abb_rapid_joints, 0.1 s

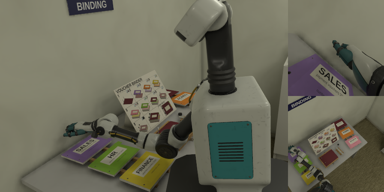R joints 34 17 75 20 -34 -4, 705 -368 66, 55 -2 -83, 83 -3 55, 0, tips 64 96 80, 23 80 105, 5 84 111, -13 79 106, -32 69 91. Torso joints 282. Base. Camera 63 604 696, 24 -90 -36, -97 -23 -9
MoveAbsJ [34.0,17.3,75.0,19.7,-34.0,-4.1], vmax, fine, tool0;
g_MoveTo 0.0;
Set_thumb [64.1,95.6,79.9];
Set_index [23.0,80.5,105.0];
Set_middle [4.7,83.8,110.7];
Set_ring [-13.4,78.6,105.6];
Set_little [-31.5,68.6,91.0];
Set_torso [282.5];
Set_base [0.0,0.0,0.0];

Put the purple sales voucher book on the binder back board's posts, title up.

MoveAbsJ [35.1,16.3,68.2,21.7,-28.3,-7.9], vmax, fine, tool0;
Set_thumb [64.5,96.3,79.3];
Set_index [23.1,80.2,105.1];
Set_middle [4.7,84.1,111.3];
Set_ring [-13.3,78.9,105.8];
Set_base [0.2,0.1,0.0];
